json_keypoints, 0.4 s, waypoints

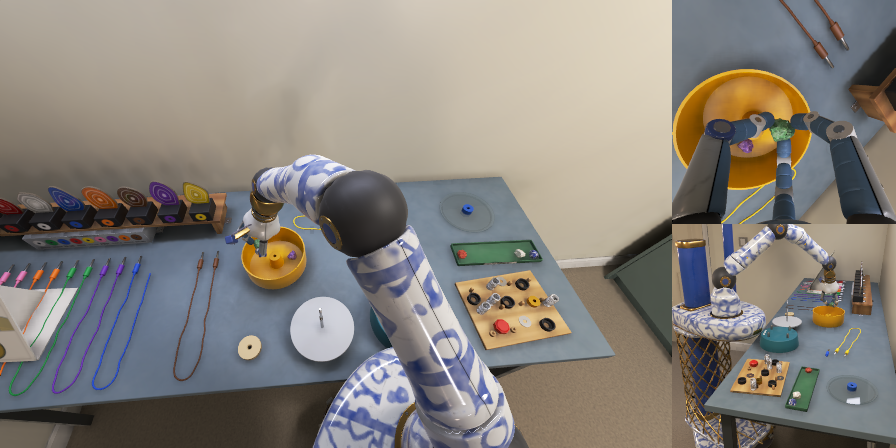R 356 522 104, -4 33 -94, 80 57 16, 24, tips 0 -21 146, 15 9 146, -18 11 146. Base. Head 19 52. Camera 11 175 753, 58 20 -79, 32 -95 0
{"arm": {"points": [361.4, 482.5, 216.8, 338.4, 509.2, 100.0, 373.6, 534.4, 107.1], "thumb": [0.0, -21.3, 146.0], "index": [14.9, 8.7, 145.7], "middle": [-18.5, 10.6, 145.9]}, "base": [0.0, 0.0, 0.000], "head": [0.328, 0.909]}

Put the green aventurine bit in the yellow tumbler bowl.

{"arm": {"points": [364.9, 476.4, 193.2, 346.5, 514.2, 79.8, 370.0, 530.7, 85.3], "thumb": [0.0, -17.0, 144.4], "index": [11.2, 6.5, 144.0], "middle": [-13.0, 7.4, 143.6]}, "base": [0.0, -0.2, 0.000]}
